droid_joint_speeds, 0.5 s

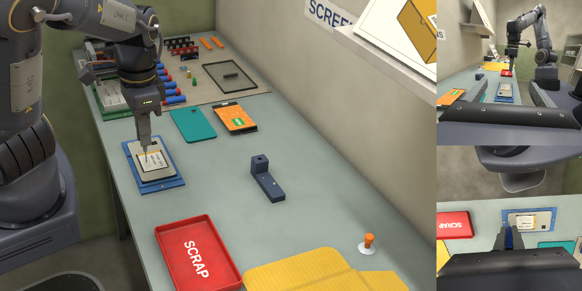R joints 72 10 91 130 -34 62 -130, 294 -197 121, 0 -1 -100, 18 98 -1, 12. L joints 20 38 1 109 53 89 -148, 370 100 164, -21 -98 0, -98 21 -1, 94. Torso joints 499. Base. Camera -14 -908 640, 46 68 -58, 83 -55 1

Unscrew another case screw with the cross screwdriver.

[0.06, -0.01, 0.07, -0.01, 0.02, 0.02, -0.01, 1.00, 0.00, 0.00, 0.00, 0.00, 0.00, 0.00, 0.00, 0.15, 0.000, 0.000, 0.000, 0.000]
